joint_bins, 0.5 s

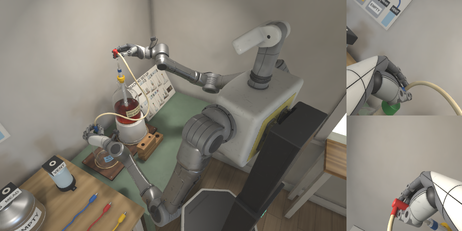R joints 54 11 -33 94 28 -36 107, 737 157 614, 5 100 0, 100 -5 -2, 16, tips 16 34 134, 25 65 136, 7 66 135, -11 77 132. L joints -1 23 -4 97 -46 -18 148, 656 398 314, 89 -43 -16, -45 -89 -11, 8, tips 16 -39 136, 22 -61 131, 4 -65 130, -12 -97 131. Torso joints 832. Base. Camera -186 598 1107, 54 -49 -69, -67 -74 0

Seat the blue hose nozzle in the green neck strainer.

128 128 128 128 128 128 128 3 128 128 128 128 128 128 128 128 128 128 128 128 129 137 121 131 141 119 126 0 128 128 128 128 128 128 128 128 128 128 128 128 128 128 128 128
